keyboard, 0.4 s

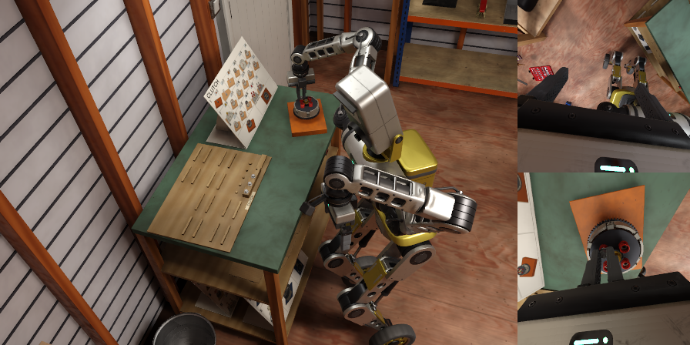R 43 1398 1657, -1 100 1, 99 1 11, 11. L 94 1060 737, 0 100 0, -24 0 97, 110. Base. Camera 1527, -7 75 66, 100 10 0

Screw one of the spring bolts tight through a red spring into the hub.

R> w1 e8 x4
